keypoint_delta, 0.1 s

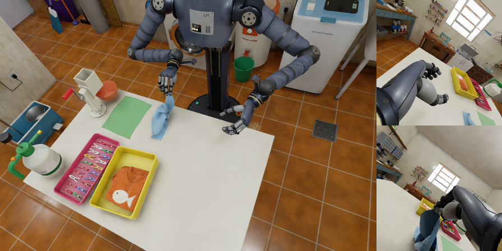R -193 818 711, -17 63 -76, -15 -78 -61, 0, tips 15 45 124, 22 51 126, 5 52 126, -12 46 122, -28 49 110. L 54 778 498, -94 34 -7, -7 0 100, 58, tips 15 -10 124, 21 -83 125, 4 -83 125, -13 -83 122, -27 -86 109. Base. Camera 1879, -10 84 53, 99 12 0

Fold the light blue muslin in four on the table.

R500470479503508506503509505t505532482i496479490m500489494l500500500 L500500500500500495499500504t500501500i500500500r500500500l499500500 B500500500
